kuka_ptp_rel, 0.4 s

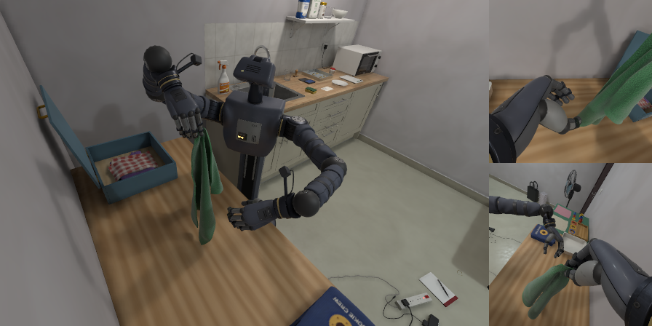R joints 124 24 -81 59 122 -82 3, 564 -58 1322, -10 23 -97, 68 73 10, 0, tips 14 43 124, 22 52 126, 3 50 125, -13 47 121, -27 49 110. L joints 92 35 -77 58 136 -71 3, 626 103 1117, -47 -64 -61, -81 59 0, 37, tips 15 -21 125, 20 -73 126, 4 -73 125, -13 -73 121, -28 -75 109. Torso joints 640. Base. Camera 1109 212 1690, -77 -17 -62, -28 96 9

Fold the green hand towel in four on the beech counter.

R: PTP_REL {A1 -0.34, A2 -0.82, A3 1.67, A4 -0.30, A5 0.11, A6 -1.98, A7 -6.78}
R: GRIP(0.5)
L: PTP_REL {A1 -0.04, A2 -0.84, A3 0.40, A4 -1.60, A5 0.44, A6 -2.07, A7 -1.46}
L: GRIP(36.8)
